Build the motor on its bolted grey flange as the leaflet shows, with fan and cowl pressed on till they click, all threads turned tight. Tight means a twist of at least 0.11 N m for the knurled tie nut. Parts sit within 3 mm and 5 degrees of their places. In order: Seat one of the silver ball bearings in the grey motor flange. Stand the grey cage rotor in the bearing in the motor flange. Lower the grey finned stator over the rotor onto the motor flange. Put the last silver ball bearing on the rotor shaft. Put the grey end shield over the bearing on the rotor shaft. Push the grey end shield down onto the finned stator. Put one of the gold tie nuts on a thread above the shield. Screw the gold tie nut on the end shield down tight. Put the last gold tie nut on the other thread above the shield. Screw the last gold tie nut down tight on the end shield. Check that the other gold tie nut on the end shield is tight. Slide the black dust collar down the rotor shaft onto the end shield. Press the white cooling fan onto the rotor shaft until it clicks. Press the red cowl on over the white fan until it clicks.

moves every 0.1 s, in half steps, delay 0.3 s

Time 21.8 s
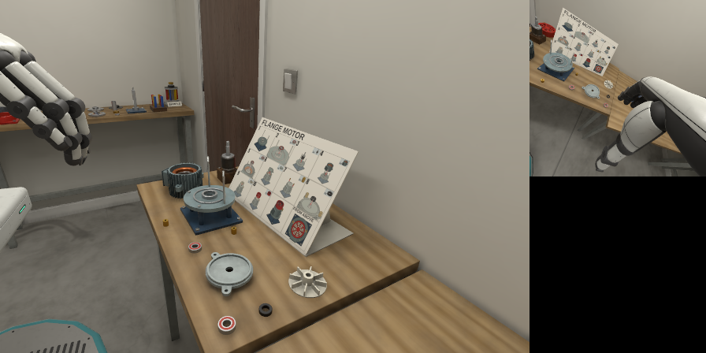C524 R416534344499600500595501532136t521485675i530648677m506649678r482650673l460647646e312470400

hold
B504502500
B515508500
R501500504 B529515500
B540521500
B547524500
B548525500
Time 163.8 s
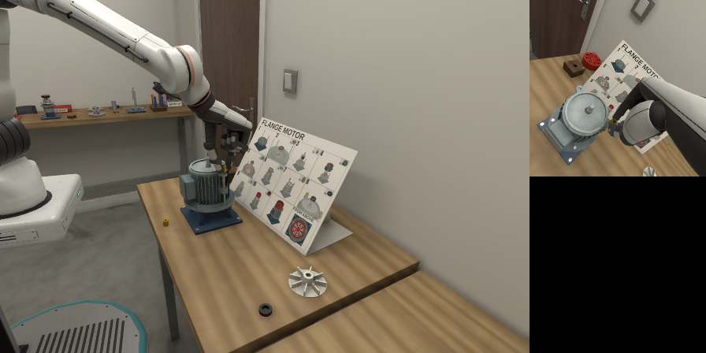C524 R473577445499600501566500575001t521550677i523582678m509564589r485561580l469559572e360473427

hold
Rt502509498i501493498
Rt501504499i501497499
Rt500499500i500501500
hold
Rt500499500i499502500
Rt500498500i499502500
Rt500497500i499503500
Ri500502500
Ri500502500m500500503r500499502l500499502
Rm500498510r501499505l500497508
Ri499502501m500499507r501495507l500498506
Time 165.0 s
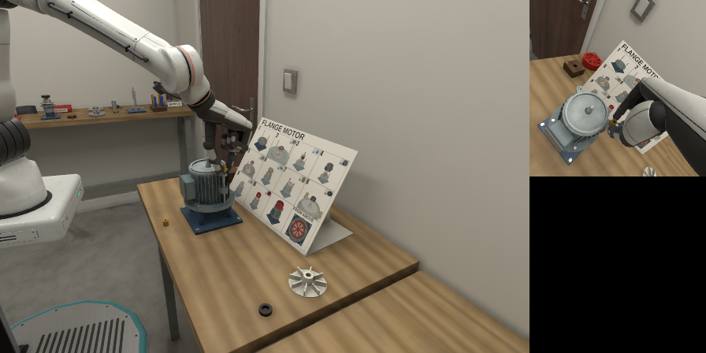C524 R473577446499600501566500575006t521547677i522585678m509564589r485561580l469559572e360473427

R498500501m499499510r501498509l501497506
Rm499499507r499500506l502498504
R498500501m499499507r499501505l502498504
R498500501i500500499m500500503l501500503
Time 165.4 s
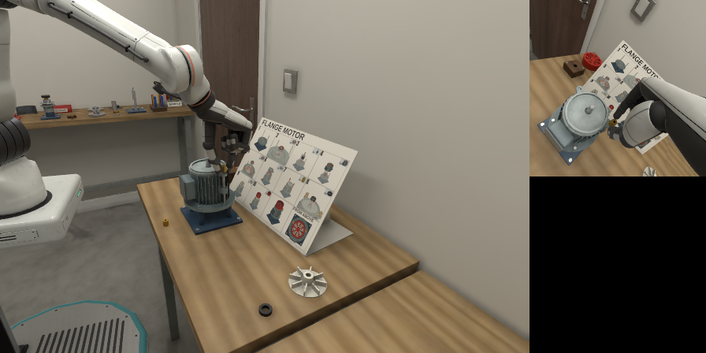C524 R473577446499600501566500575008t521545677i522587678m510562596r486559585l469557578e360473427

Rm500500502r500500502
Rr500499502l500501502
Rt500502500i500500501m500500501
Rt500506500i500497501
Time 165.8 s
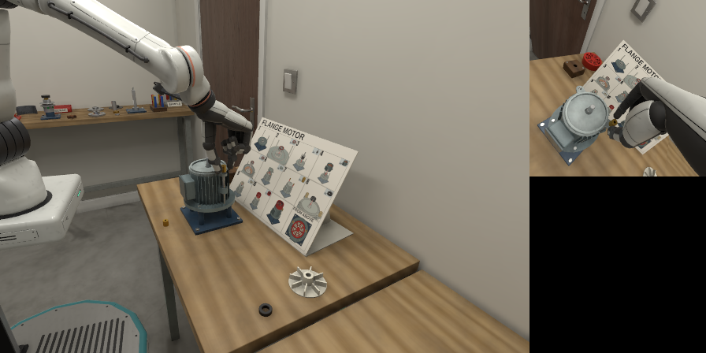C524 R473578446499600501566500575008t521545677i522588678m509562604r486558592l470555583e360474427

Ri500495500
Rt500501500i501493500
Ri501493500
Ri501494500
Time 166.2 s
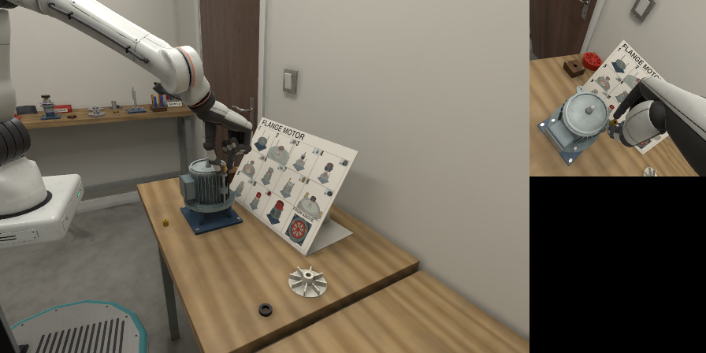C524 R473578446499600501566500575005t521548677i522586679m509562605r486557594l470556585e360474427

Rt501505499i501497499
Rt501510497i501494497m500500498r500501497l500500498
Rt501514496i501491496m500499495r500500496l501500496
Rr500500496l501501496
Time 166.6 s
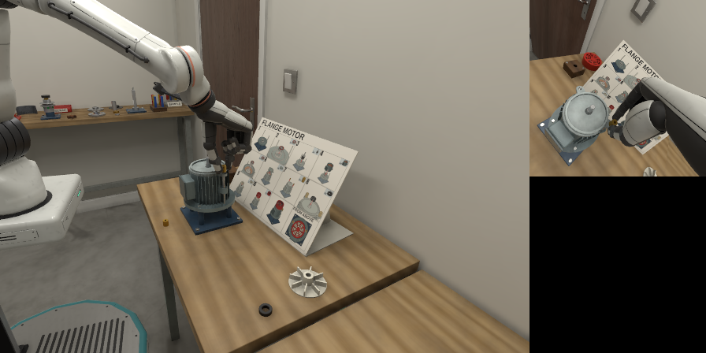C524 R473578446499600501566500575003t521547677i523581679m509562605r486557594l470556585e360473427

Rt501511497i501490497m500500495r500500496l501501496
Rm500500495r500500496l501501496
Rr500501496
Rm500500496r500501496l500501497
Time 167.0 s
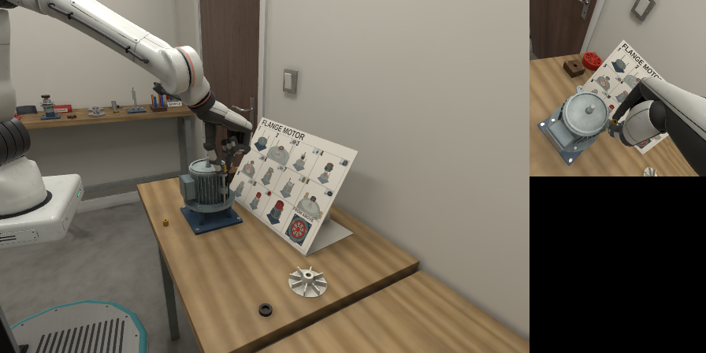C524 R473578446499600501566500575000t521549677i523581678m509561601r486557590l470556581e360474427

Rm500500496r500501496l500501497
hold
Rm500500496r500501496l500501497
hold
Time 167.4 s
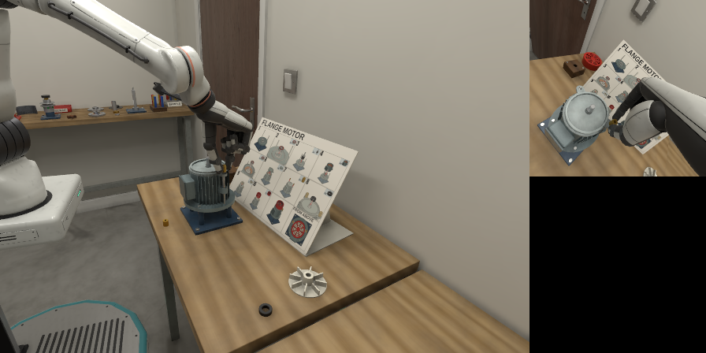C524 R473578446499600501566500575001t521549677i523581678m509562596r486558585l470557576e360474427

Rm500501497r499502498l500501498
hold
Rm500502498r499502499
hold
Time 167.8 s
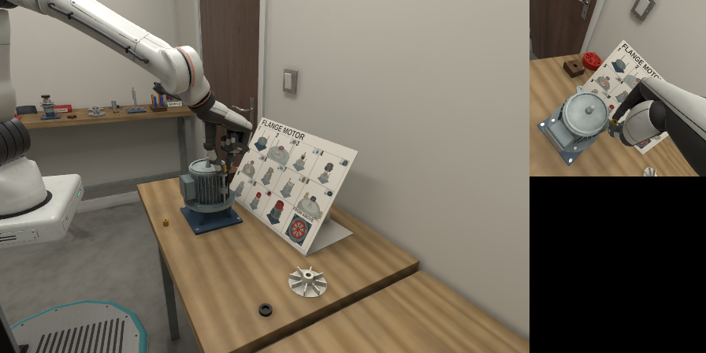C524 R473578446499600501566500575001t521549677i523581678m509562592r486559581l469559573e360474427

hold
Rt501508498i501492498m500499502r500499501l500500501
Rt500498500i500502500m500499503r500499503l500499502
Rt499495500i501505500m500499504r500499504l501499503
Rt495497500i505504500m500500504l501499503
Rt490501500i510500500m500500503r500500503
Rt487506500i512495500m500500503l501500502
Rt489507500i510493500r500499502
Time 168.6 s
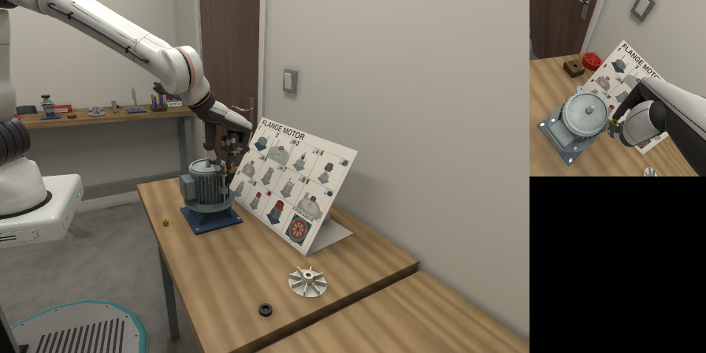C524 R473578446499600501566500575005t521547677i523583678m509563592r486559582l469558574e360473427

Rt496508499i503492499m500500502r500499502l501500502
Rt504509499i497490498m500500502
Rt509511499i494489497
Rt510506500i495492498r500500501l500500501
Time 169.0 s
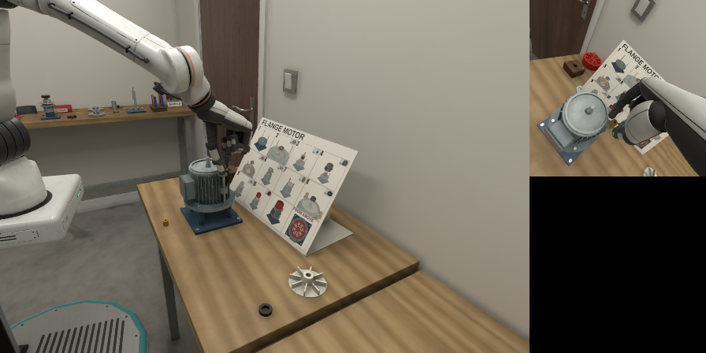C524 R473578446500600501566500575000t507550677i536580679m509563596r486559586l469558577e360473427

Ri496493498
Rt510505499i497493497m500500501r500500501
Rt510506498i496493496
Rt511506497i496493496
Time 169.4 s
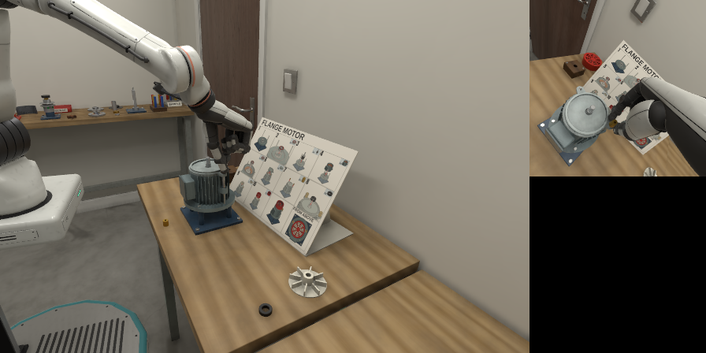C524 R473578446499600501566500575000t509556677i533575679m509563598r486558587l469558579e360473427

Rt511507497i495492496
Rt511508497i495491496
Rt511509497
Ri498490497r500500501l501500501
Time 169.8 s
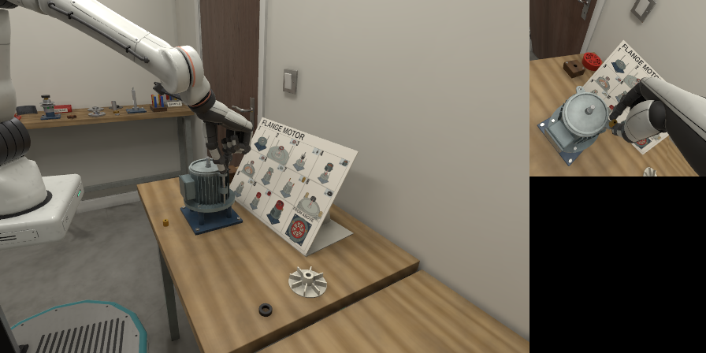C524 R473578446499600501566500575000t512553677i531578679m509563599r486558588l469558579e360474427

Rt504499500i498501500
Rt502497500i498503500
Rt502495500i499505500
Rt499497500i502503500
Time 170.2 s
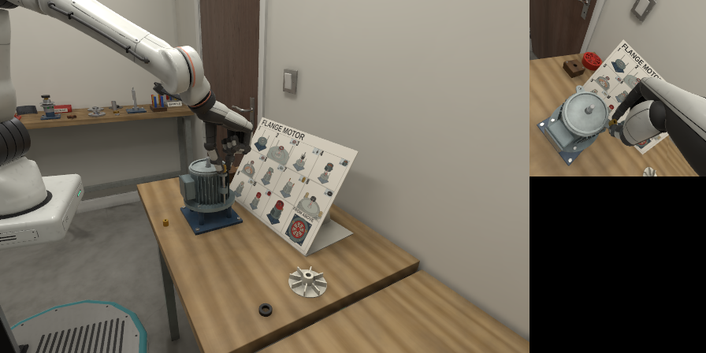C524 R473578446499600501566500575001t520550677i524580678m509563599r486558588l469558579e360474427

Rt492500500i507501500
Rt486504500i512496500
Rt486507500i512493500m500500501
Rt492508500i507493500
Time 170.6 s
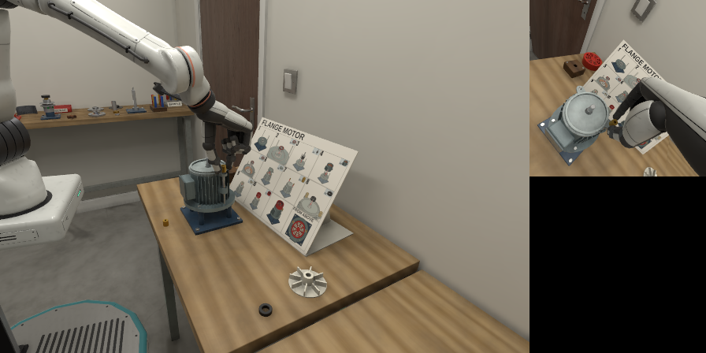C524 R473578446499600501566500575007t522545677i523584678m509563599r486558589l470558580e360474427

Rt501509499i500491498
Rt508511499i496488497
Rt510510498i495488496
Rt509505500i496492498
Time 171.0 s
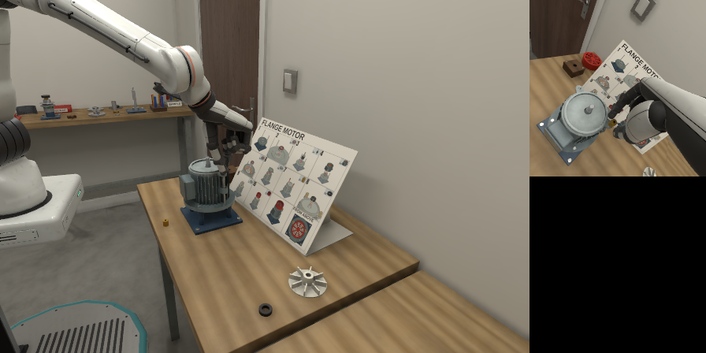C524 R473578446500600501566500575000t506551677i537580679m509563600r486558589l470558580e360474427

Ri496493497
Rt510504499i496493497
Rt511505498i495493496
Rt512505497i495492496
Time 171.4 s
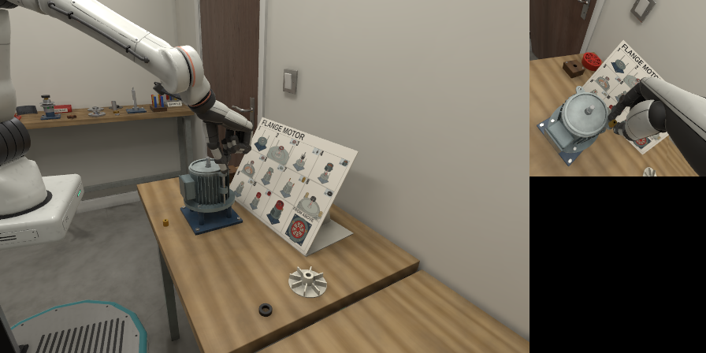C524 R473578446500600501566500575000t509557676i534576678m509563600r486558589l470558580e360473427

Rt512506497i494492496
Rt512508497
Ri497490497
Rt509511497
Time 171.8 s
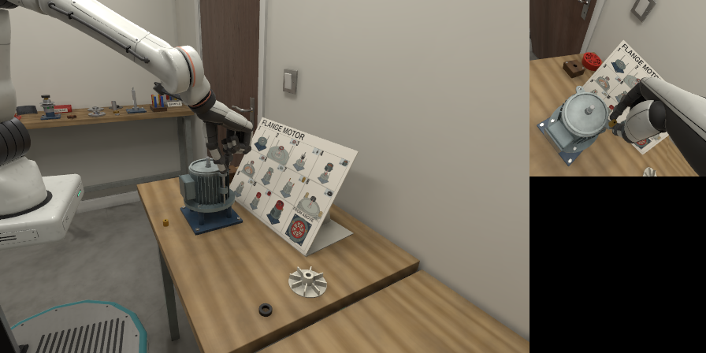C524 R473578446499600501566500575000t513553676i529579678m509563600r486558589l470558580e360474427

Rt504497500i499502500
Rt503494500i499505500
Rt501495500i500505500
Rt495498500i505502500
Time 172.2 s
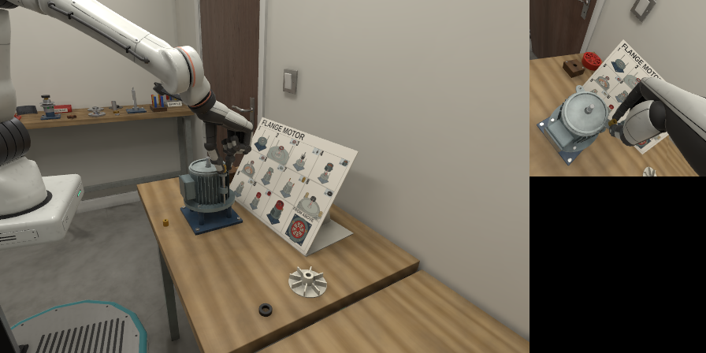C524 R473578446500600501566500575000t519550676i523580678m509563600r486558589l470558580e360474427

Rt489503500i511498500
Rt486507500i513494500
Rt489508500i509493499
Rt497508500i502492499
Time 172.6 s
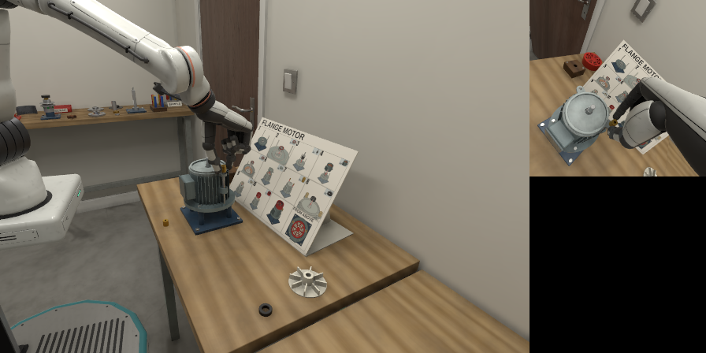C524 R473578446499600501566500575008t520545676i524585679m509563600r486558589l470558580e360473427

Rt505510499i497489497
Rt510511499i495487497
Rt510505500i496492498
Ri496493498
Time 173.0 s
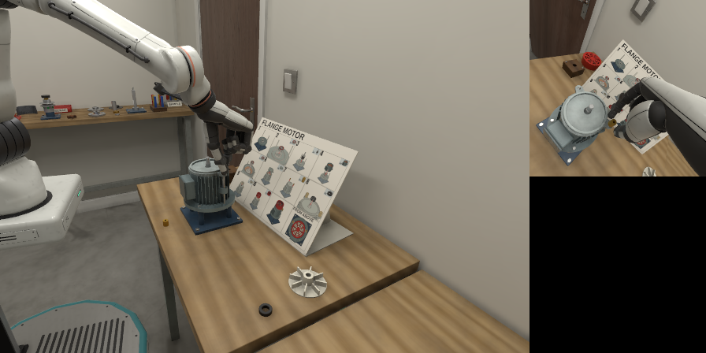C524 R473578446500600501566500575000t506553677i537579679m509563600r486558589l470558580e360474427

Rt509504499i496493497
Rt510505498i496493496
Rt511505497i495493496
Rt512506497i495492496
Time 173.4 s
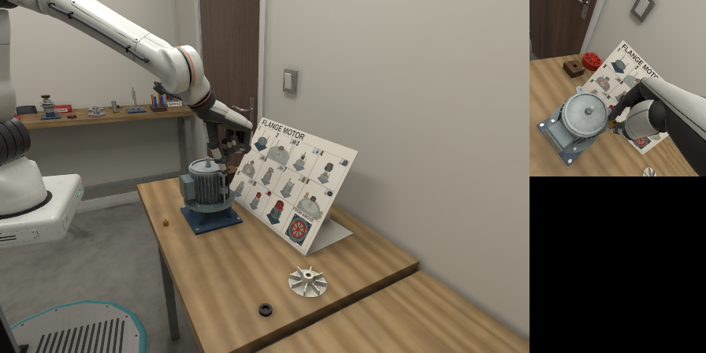C524 R473578446499600501566500575000t510556677i534576679m509563600r486558589l470558580e360473427

Rt512508497i495491496
Ri497490497
Rt510510497
Rt504498500i498501500
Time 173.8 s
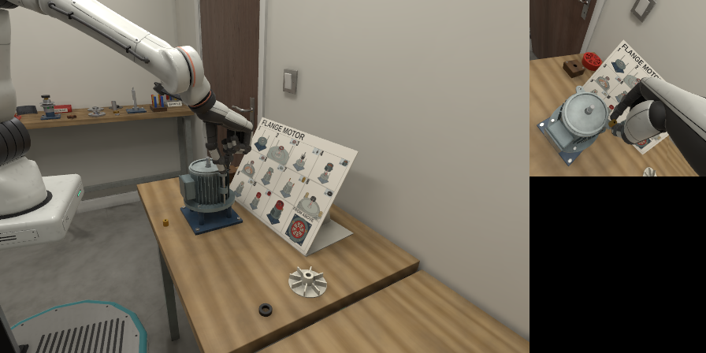C524 R473578446499600501566500575000t514552676i528579678m509563600r486558589l470558580e360474427

Rt503495500i499504500
Rt502495500i499505500
Rt498497500i503503500
Rt490501500i508500500
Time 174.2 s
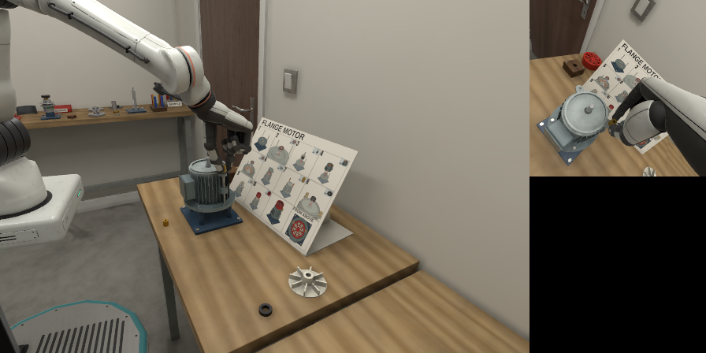C524 R473578445500600501566500575001t520550677i523580679m509563600r486558589l470558580e360474427

Rt486505500i513496500
Rt487508500i512493500
Rt495508500i506492499
Rt503510499i499490498
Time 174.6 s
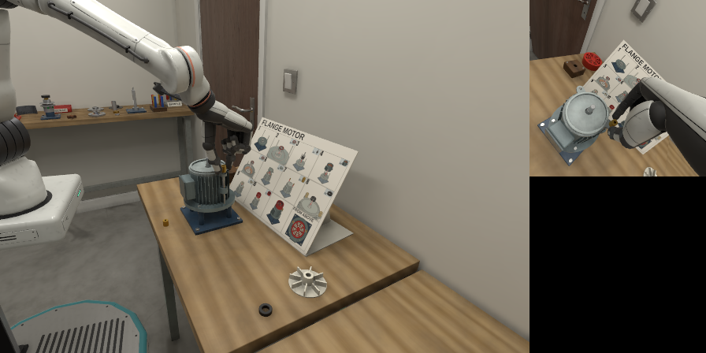C524 R473578446499600501566500575007t518545677i526584679m509563600r486558589l470558580e360473427

Rt508511499i494487497
Rt510506500
hold
Rt509504499i496493497
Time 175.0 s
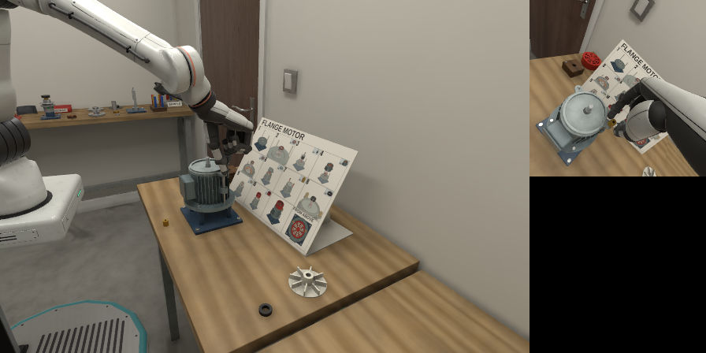C524 R473578446500600501566500575000t508554677i537577678m509563600r486558589l470558580e360474427

Rt510505498i496493496
Rt511505498i495493496
Rt512506498i495492496
Rt512507497i495491496
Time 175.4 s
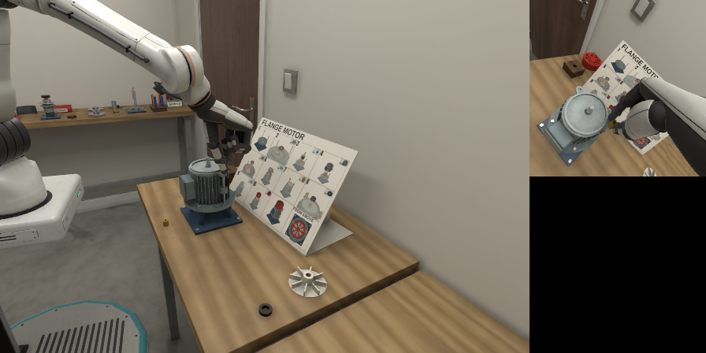C524 R473578446499600501566499575000t510555677i533576679m509563600r486558589l470558580e360473427

Rt511508497i496490496
Rt510510497
Rt505499500i498501500
Rt504497500i499503500
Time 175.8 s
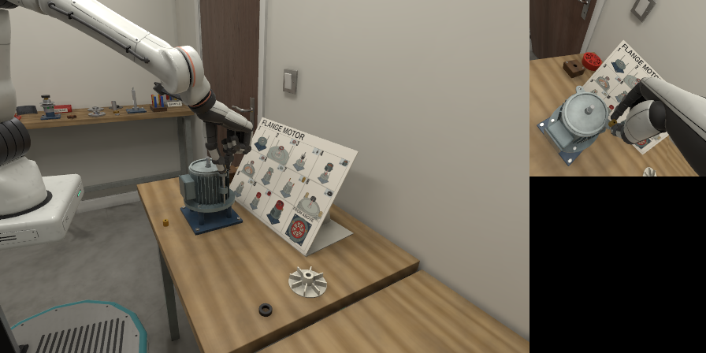C524 R473578446499600501566500575000t514552677i527579679m509563600r486558589l470558580e360474427

Rt503495500i499505500
Rt500496500i501504500
Rt493499500i506501500
Rt487503500i511497500
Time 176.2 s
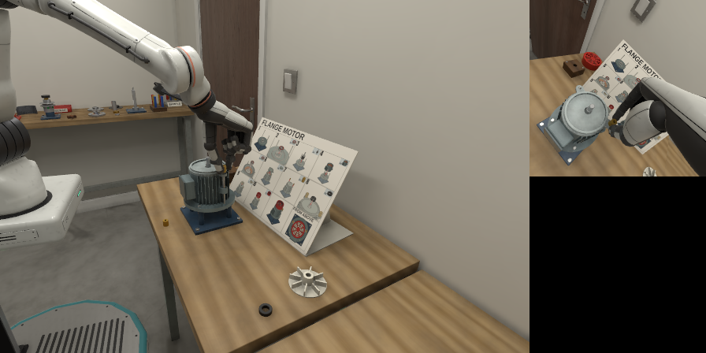C524 R473578446499600501566500575003t520548677i522582679m509563600r486558589l470558580e360474427

Rt486507500i513493500
Rt491508500i508493500
Rt500509500i502492499
Rt507511499i496488497
